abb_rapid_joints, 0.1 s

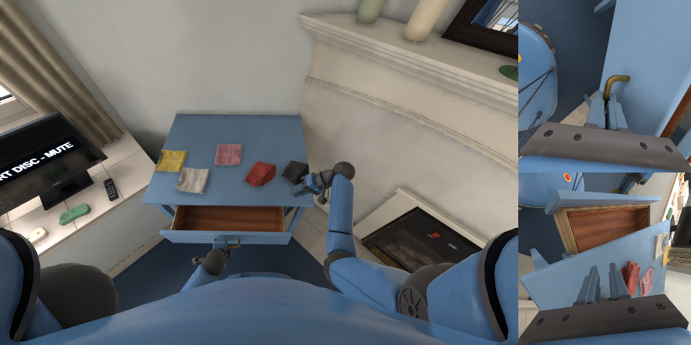R joints 12 9 94 43 -107 1, 486 -151 255, 1 67 -74, 1 74 67, 20. L joints -27 -31 103 -17 -48 -54, 304 159 78, 47 1 -89, 89 0 47, 10. Torso joints 679. Base. Head 0 56. Camera 103 1 987, 55 0 -83, 0 -100 0
T_ROB_R: MoveAbsJ [12.1,9.0,94.2,43.5,-107.0,0.9], vmax, fine, tool0;
T_ROB_R: g_MoveTo 20.5;
T_ROB_L: MoveAbsJ [-26.7,-31.5,103.5,-17.2,-48.4,-54.3], vmax, fine, tool0;
T_ROB_L: g_MoveTo 9.8;
Set_torso [678.8];
Set_base [0.0,0.0,0.0];
Set_head [0.0,56.2];

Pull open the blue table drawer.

T_ROB_R: MoveAbsJ [12.3,8.9,94.5,43.6,-107.1,0.7], vmax, fine, tool0;
T_ROB_L: MoveAbsJ [-31.8,-34.0,105.3,-17.2,-50.8,-49.5], vmax, fine, tool0;
T_ROB_L: g_MoveTo 0.0;
